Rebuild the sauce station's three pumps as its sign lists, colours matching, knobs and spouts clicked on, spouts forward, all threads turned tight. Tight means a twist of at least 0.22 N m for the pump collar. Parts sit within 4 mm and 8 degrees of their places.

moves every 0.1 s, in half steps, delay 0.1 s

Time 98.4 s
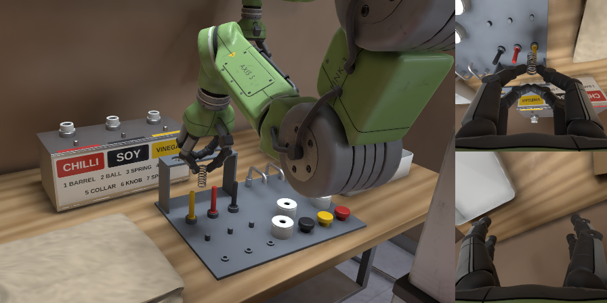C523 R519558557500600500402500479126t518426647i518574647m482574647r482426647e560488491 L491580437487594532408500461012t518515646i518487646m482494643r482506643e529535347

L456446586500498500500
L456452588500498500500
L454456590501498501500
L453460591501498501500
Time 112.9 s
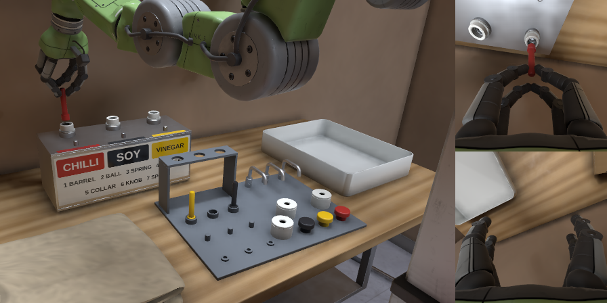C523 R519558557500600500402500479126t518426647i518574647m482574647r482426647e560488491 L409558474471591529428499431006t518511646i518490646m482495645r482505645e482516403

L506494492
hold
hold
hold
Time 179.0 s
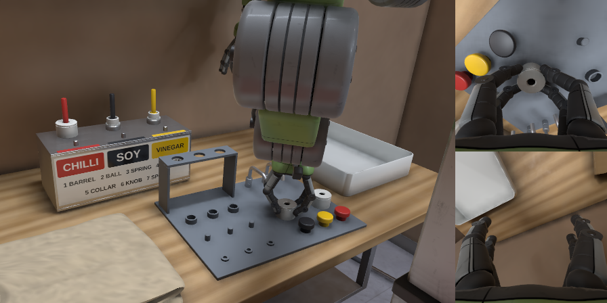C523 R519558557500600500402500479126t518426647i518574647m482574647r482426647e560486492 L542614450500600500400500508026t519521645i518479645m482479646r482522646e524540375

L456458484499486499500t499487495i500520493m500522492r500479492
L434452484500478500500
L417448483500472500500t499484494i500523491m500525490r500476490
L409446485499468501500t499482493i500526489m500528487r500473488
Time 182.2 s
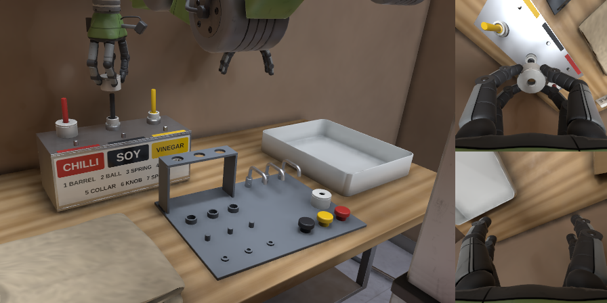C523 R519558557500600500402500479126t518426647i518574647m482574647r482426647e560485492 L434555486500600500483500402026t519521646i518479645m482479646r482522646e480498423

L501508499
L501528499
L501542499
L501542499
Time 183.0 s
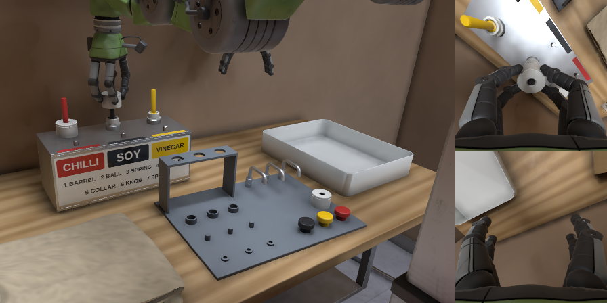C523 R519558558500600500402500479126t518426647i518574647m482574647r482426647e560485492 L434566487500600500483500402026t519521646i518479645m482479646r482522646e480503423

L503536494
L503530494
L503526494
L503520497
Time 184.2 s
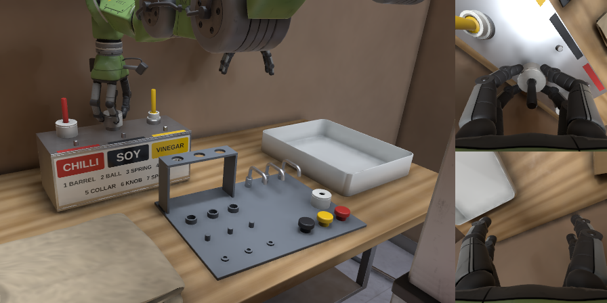C523 R519558557500600500402500479126t518426647i518574647m482574647r482426647e560485492 L435577486500600500477500403026t519521646i518480645m482480645r482522646e480508423

L499504499500604500500
L500504500500606500500
L500502500500606500500
L499502499500606500500
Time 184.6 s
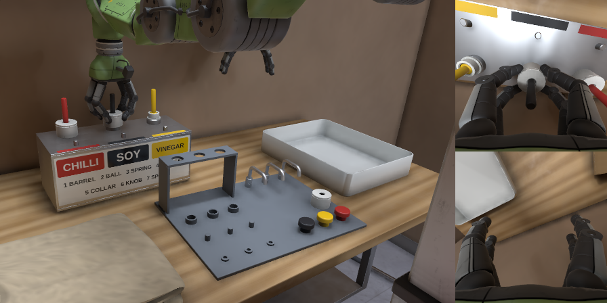C523 R520558557500600500402500479126t518426647i518574647m482574647r482426647e560485492 L435577486500600500420500440026t519521646i518480645m482480645r482521645e480511423

L499504499501608499500
L500504500500606500500
L500502500500606500500
L500502500500606500500
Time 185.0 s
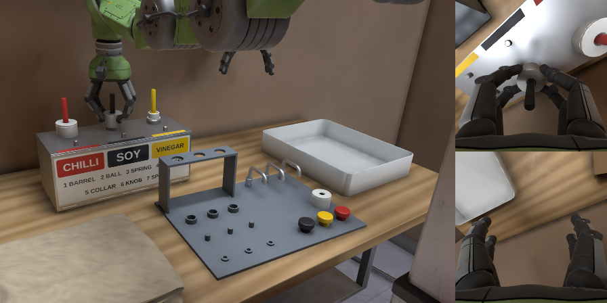C523 R519558557500600500402500479126t518426647i518574647m482574647r482426647e560485492 L435578486500600500401500511025t519520645i518479645m482479645r482521645e480513423

L500504500500606500500
L500504500500606500500
L500502500500606500500
L500502500500584500500t499491497i500515495m500515495r500486495
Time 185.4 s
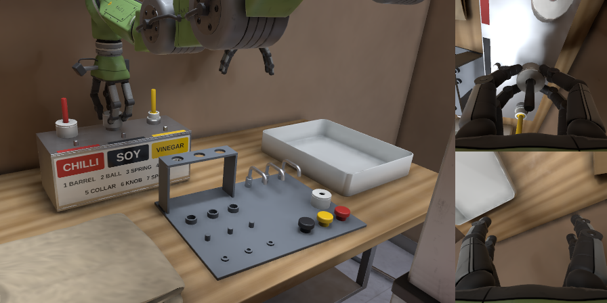C523 R519558557500600500402500479126t518426647i518574647m482574647r482426647e560485492 L434578486500600500435500576025t519520645i518478645m482479645r482520645e480515423

L501500499500544500500t500501500i500501500m500501500r500499500
Li500499500m500499500r500501500
Lt500502500i500499500r500501500
Lt500502500i500499500m500499500r500502500
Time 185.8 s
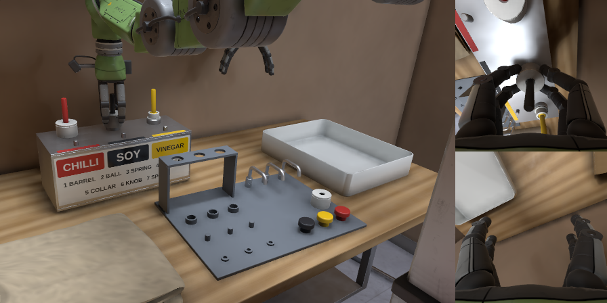C523 R519558557500600500402500479126t518426647i518574647m482574647r482426647e560485492 L434578486500600500468501595029t519521645i518476646m482476646r482521646e480516423

Lt500503500i500499500m500499500r500503500
Lt499506500i500496500m500496500r500507500
Lt499506501i500494501m500495501r500506501
Li500494501m500494501
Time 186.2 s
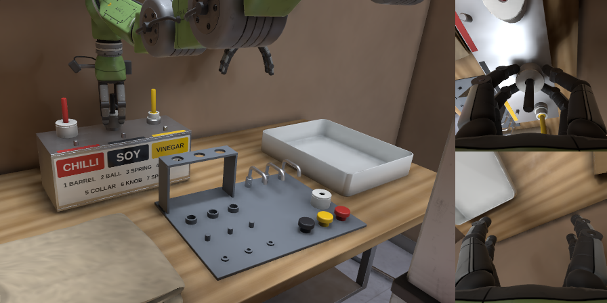C523 R519558557500600500402500479126t518426647i518574647m482574647r482426647e560485492 L434578486500600499468501595037t519526645i518473646m482473646r482526646e480516423

L502498496501488501500i500498501m500498501
L502496496501448501500r500501500
L502496496500408500500
L503496497500392500500i500501500
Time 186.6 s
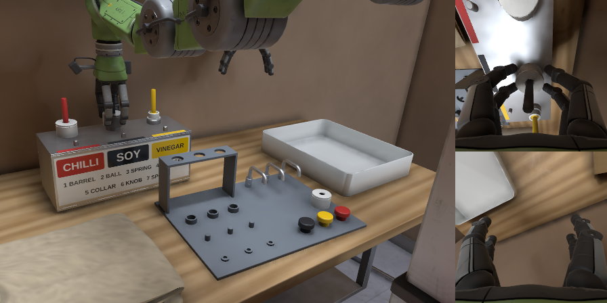C523 R519558558500600500402500479126t518426647i518574647m482574647r482426647e560485492 L434578486500600500446500584043t518529646i518470647m482470647r482529647e480516423

L503498497500390500500
L503500497500388500500
L502498496500388500500
L502496496500388500500
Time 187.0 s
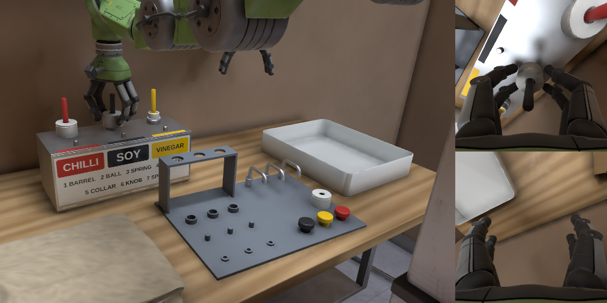C523 R519558557500600500402500479126t518426647i518574647m482574647r482426647e560485492 L434578486500600500402500520043t518529646i518470647m482470647r482529646e480513423

L502498496500388500500
L502498496500388500500
L503498497500388500500
L503496497500390500500
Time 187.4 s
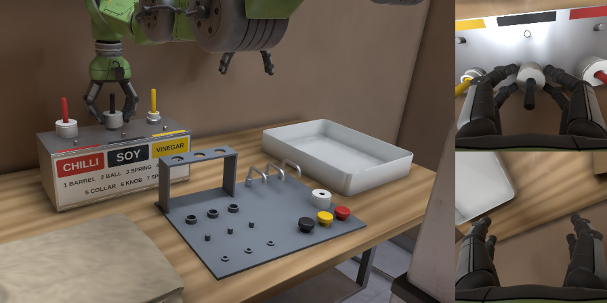C523 R519558557500600500402500479126t518426647i518574647m482574647r482426647e560485492 L434578486500600500418500443043t518529646i518470647m482470647r482529646e480510423

L503498497500390500500
L502498496501388501500
L503498494500388500500t500501500
L503498494500388500500
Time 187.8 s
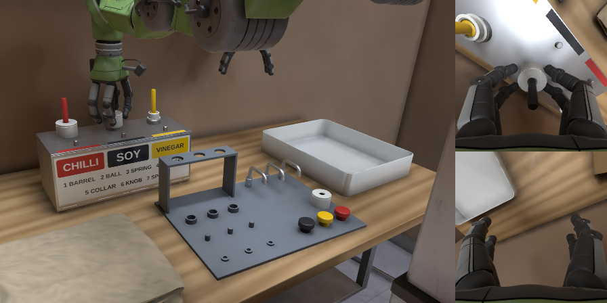C523 R519558558500600500402500479126t518426647i518574647m482574647r482426647e560485492 L434578486500600500484500401043t518529646i518470647m482470647r482529646e480506423

L503496497500390500500
L503498497500390500500
L503496497500388500500
L502498496500388500500
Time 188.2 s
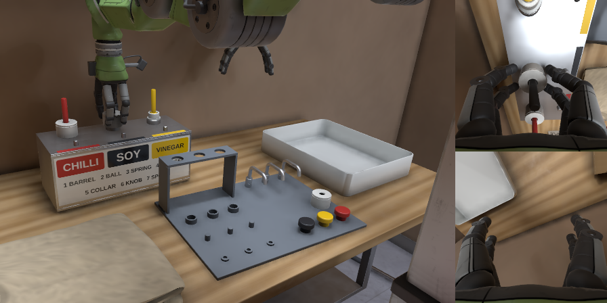C523 R519558557500600500402500479126t518426647i518574647m482574647r482426647e560485492 L434578486500600500559500419044t518530646i518470647m482470647r482529646e479501424

L503500494500388500500
L503498494500390500500
L503498494500390500500
L502498496500388500500
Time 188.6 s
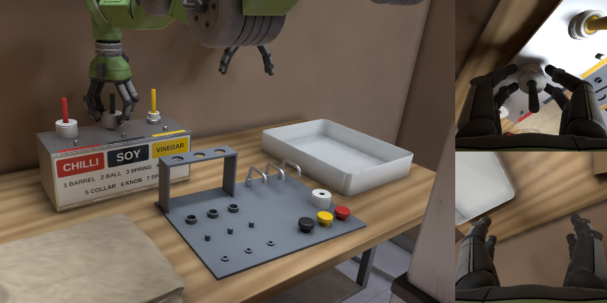C523 R519558557500600500402500479126t518426647i518574647m482574647r482426647e560485492 L434578486500600500599499486044t518530646i518470647m482470647r482529646e479500424

L503498497500388500500
L503496497501390501500
L504498496499390501500t500497500i500504500m500504500r500496500
L503498494500388500500t500491500i500510500m500510500r500491500
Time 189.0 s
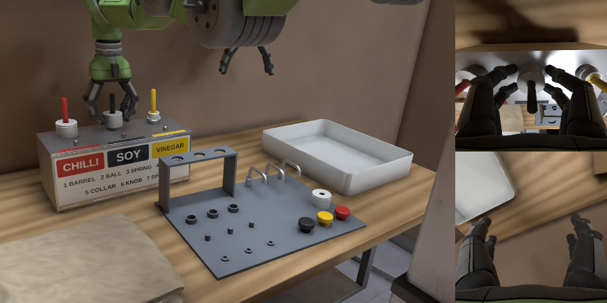C523 R519558558500600500402500479126t518426647i518574647m482574647r482426647e560485492 L434578486500600500579500562044t518530646i518470647m482470647r482529646e479500424

L502496496500400500500t500499500i500502500m500502500r500498500
L502500496500440500500t500496499i500507498m500507498r500494498
Lt500495498i500509496m500511496r500490497
L503498497t500492498i500511496m500513496r500488496
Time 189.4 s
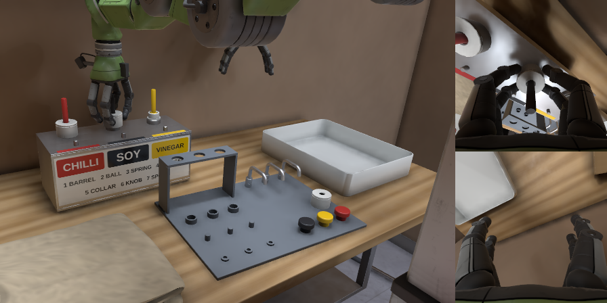C523 R519558557500600500402500479126t518426647i518574647m482574647r482426647e560485492 L434578486500600500533500594032t518524646i518477646m482475647r482524646e479500424

Lr500489497
Lt500497499i500508498m500511497r500490497
Lt500499500i500505499m500508498r500493499
L503496497500514500500t500498499i500507498m500510497r500491497
L501496499500556500500t500497499i500509498m500512497r500490497
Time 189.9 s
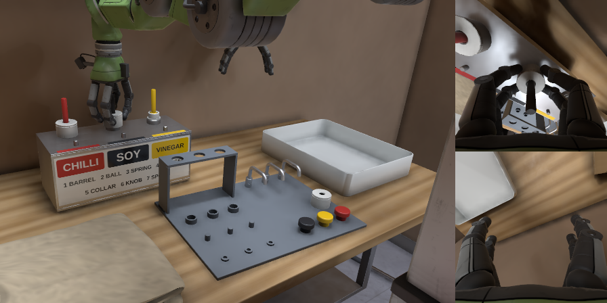C523 R519558557500600500402500479126t518426647i518574647m482574647r482426647e560485492 L434578486500600500534500594027t519522645i518478645m482476646r482523646e479500424

L501496499501594501500i500508498m500511497
L503496497501612501500
L503496497500616500500i500509497m500511497r500489497
L501498499500616500500
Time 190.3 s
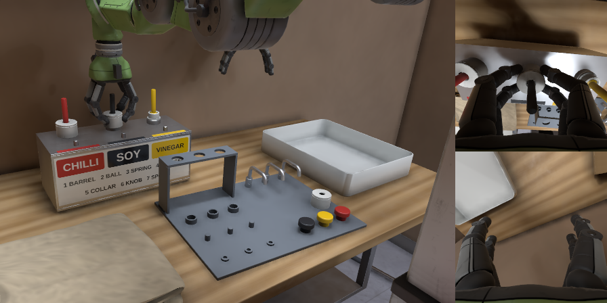C523 R519558557500600500402500479126t518426647i518574647m482574647r482426647e560485492 L434578486500600500584500554027t519521645i518479646m482476646r482523646e479503424

L501496499500616500500
L503496497501616499500i500508498
L502496496501614499500i500507498
L500498497501616501500
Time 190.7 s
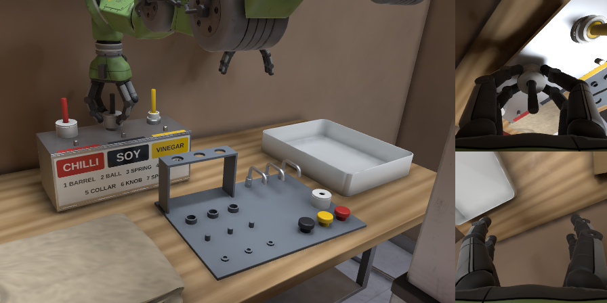C523 R519558557500600500402500479126t518426647i518574647m482574647r482426647e560485492 L435578486500600500599499484026t519522645i518479645m482477646r482524646e479506424

L500496497501616501500
L502496496500616500500m500509497r500487496
L500498497500614500500t499495498m500508497
L500498497500614500500
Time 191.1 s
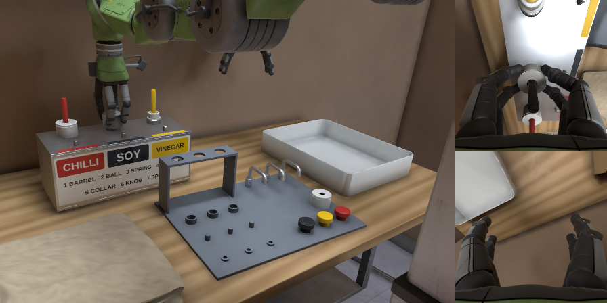C523 R519558557500600500402500479126t518426647i518574647m482574647r482426647e560485492 L435578486500600500555500416027t519522645i518480645m482478646r482524646e480509423

L500496497501614501500
L500496497501616501500
L499496499500616500500
L499496499500616500500
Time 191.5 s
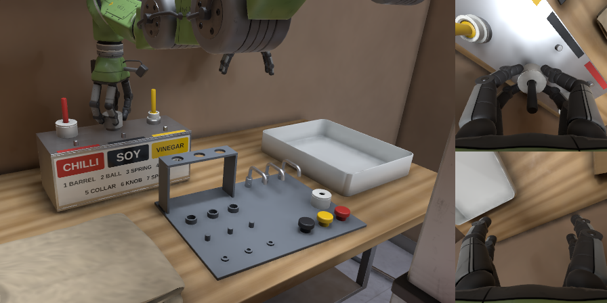C523 R519558557500600500402500479126t518426647i518574647m482574647r482426647e560485492 L435578486500600500466500406027t519522645i518480645m482477646r482524646e480512423

L499496499501616499500
L499496499501616499500
L497496500501614501500
L499496501501614501500
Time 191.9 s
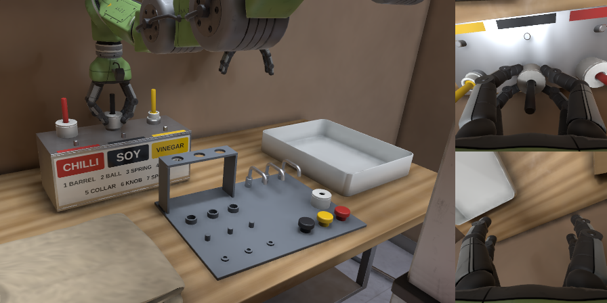C523 R519558557500600500402500479126t518426647i518574647m482574647r482426647e560485492 L435579486501600500407500462027t518522645i518479645m482477646r482523646e480514423

L500496500500614500500
L501496501500616500500t500497499i500509497m500511497r500490497
L501496501501616501500
L501496501503616500500
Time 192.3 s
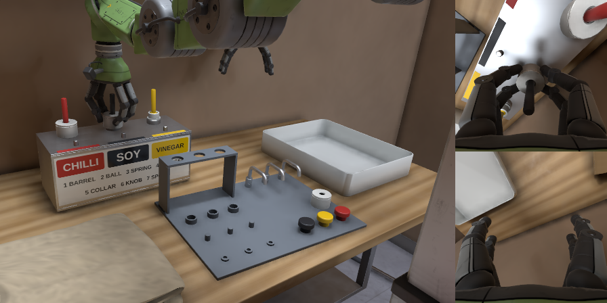C523 R519558557500600500402500479126t518426647i518574647m482574647r482426647e560485492 L434579486500600499410500543027t519521645i518478645m482476646r482522645e480516423

L503496500501614499500
L503496500500614500500
L503496500501602501500t500498499i500506498m500507498r500493498
L503496500501566501500t500499500i500501500m500502500r500498500
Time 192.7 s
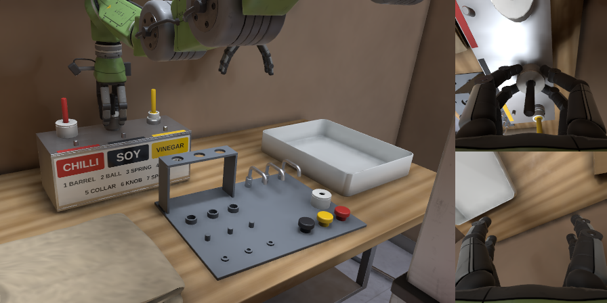C523 R519558557500600500402500479126t518426647i518574647m482574647r482426647e560485492 L434579486500600500460501592027t519521645i518478645m482476646r482523645e480517423

L501496499500528500500t500501500i500499500m500499500r500501500
Lt500502500i500499500m500499500r500502500e496514504
L503498497t500503500i500499500m500499500r500502500
Lt500503500i500498500m500498500r500503500
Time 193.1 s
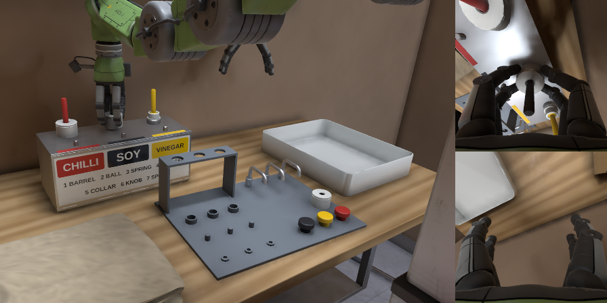C523 R519558557500600500402500479126t518426647i518574647m482574647r482426647e560485492 L434579486500600499489501599031t519522645i518476646m482473646r482524646e480518423

Le499516501
Lm500499499
hold
L506498495
Le500520500
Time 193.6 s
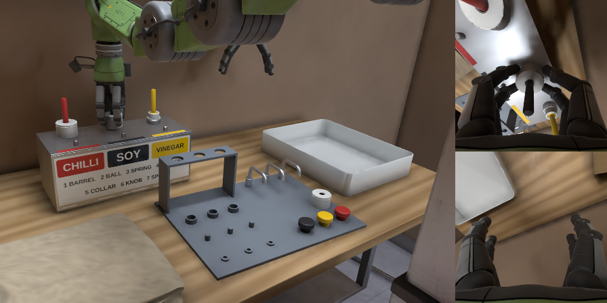C523 R519558558500600500402500479126t518426647i518574647m482574647r482426647e560485492 L434579486500600500489500599035t519525645i518474646m482472646r482527646e480518423

hold
Le497516500
Le497516500
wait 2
L502498496500454500500
L502498496500408500500
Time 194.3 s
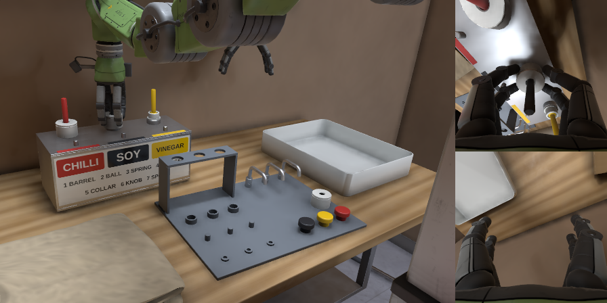C523 R519558557500600500402500479126t518426647i518574647m482574647r482426647e560485492 L435579486500600500489501599035t519525645i518474646m482472645r482527646e480518423

L503498494501386501500
L504496496501386501500t500502501i500498500m500500501r500501500
L503496497500386500500t500503501i500497500m500499501r500502500
L503498497500386500500
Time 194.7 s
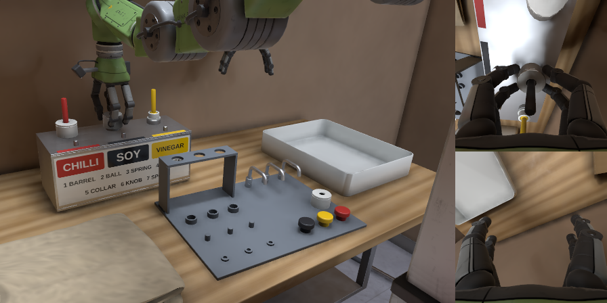C523 R519558557500600500402500479126t518426647i518574647m482574647r482426647e560485492 L435579486500600500426500567036t519525645i518474646m482472646r482527646e480517422

L500498497500384500500t500502501r500502501
L502498496500384500500t500502501
L502496496500384500500
L504498496500386500500e497490503
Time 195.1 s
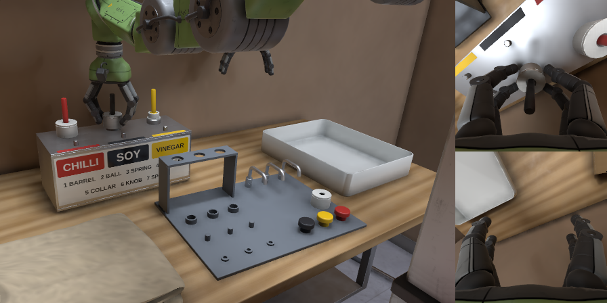C523 R519558557500600500402500479126t518426647i518574647m482574647r482426647e560485492 L435579486500600500400500490042t519529646i518471646m482471646r482529647e480514423

L503498497500386500500i500500501
L503498497500384500500
L500496497500384500500
L502498496500386500500
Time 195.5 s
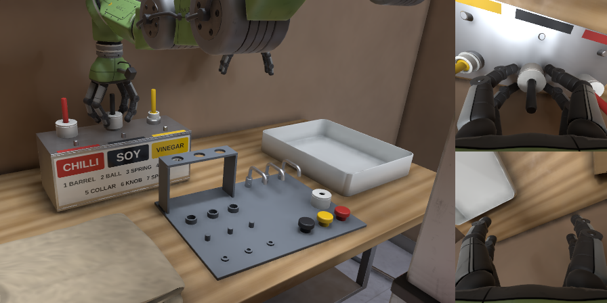C523 R519558557500600500402500479126t518426647i518574647m482574647r482426647e560485492 L435579486500600500432500427043t519529647i518471646m482471646r482530647e480512423

L502498496501386501500
L504498496500386500500
L504498496500384500500
L501496499500384500500
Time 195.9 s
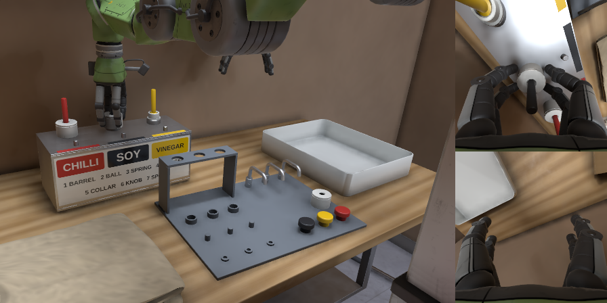C523 R519558557500600500402500479126t518426647i518574647m482574647r482426647e560485492 L435579486500600500518500402042t519529647i518471647m482471646r482530647e480508423

L502498496500384500500
L502496496501386501500
L502498496501386501500
L503498497500386500500
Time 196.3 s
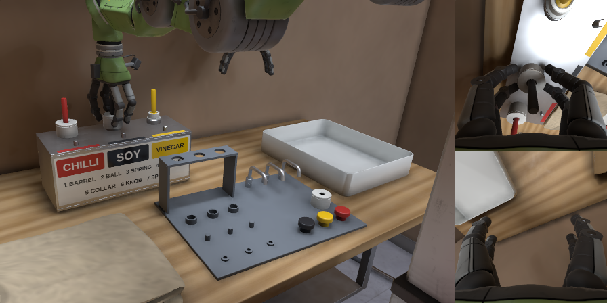C523 R519558558500600500402500479126t518426647i518574647m482574647r482426647e560485492 L435579486500600500585500447042t519529647i518471647m482471646r482530647e480503423

L503496497500384500500
L504498496500384500500
L502498496500384500500
L502498496500386500500t500497500i500503500m500502500r500497500
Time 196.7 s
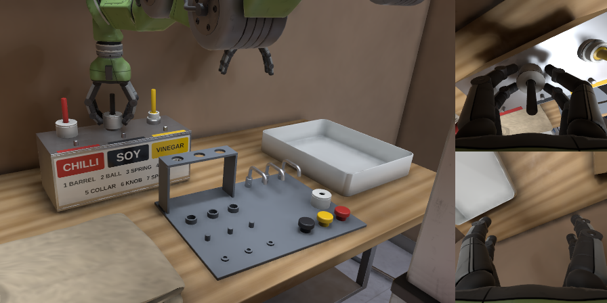C523 R519558557500600500402500479126t518426647i518574647m482574647r482426647e560485492 L435579486500600500596500527042t519529647i518471647m482471646r482530647e479500424

L502498496500386500500t500492500i500509500m500508500r500491500
L503498494500392500500t500497500i500502500m500502500r500498500
L503496497500430500500t500495499i500508498m500507499r500493498
Lt500493498i500512496m500511497r500489497e504552496
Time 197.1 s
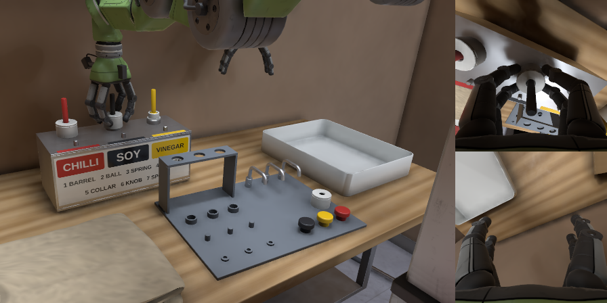C523 R519558557500600500402500479126t518426647i518574647m482574647r482426647e560485492 L435579486500600500547500588032t519524647i518476647m482475647r482525647e479500424

L503498497501496501500r500489497
Lm500511497
Lr500491497
Li500511497
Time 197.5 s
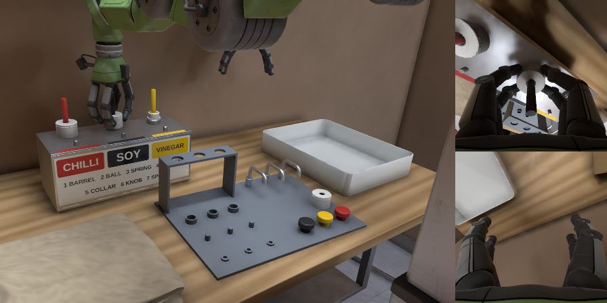C523 R519558557500600500402500479126t518426647i518574647m482574647r482426647e560485492 L434579486500600500536500593028t519522646i518478646m482477646r482522646e479501424

Lt499494498m500511497r500490497
hold
L503496497500524500500
L503496497500568500500i500512496m500512496r500489497
L504498496500602500500
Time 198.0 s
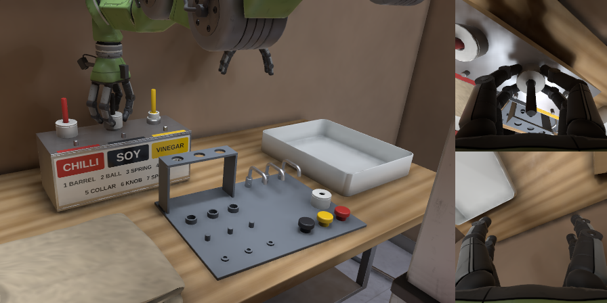C523 R519558557500600500402500479126t518426647i518574647m482574647r482426647e560485492 L435579486500600500547500588028t518522646i518478646m482477646r482522646e479501424

L504498496500614500500
L503496497500616500500
L503498497500616500500
L503496497501616501500
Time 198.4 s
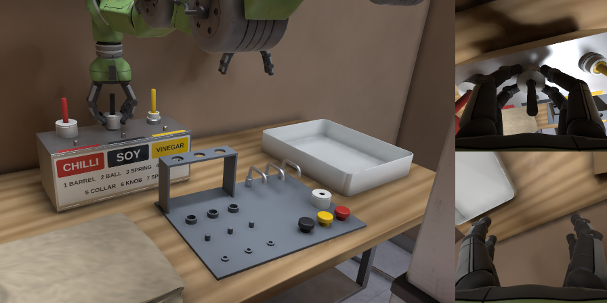C523 R519558557500600500402500479126t518426647i518574647m482574647r482426647e560485492 L435579486500600500597500526028t518522646i518478646m482477646r482522646e480504423

L503496497501614501500
L502498496500616500500
L503498497500616500500
L503496497500614500500
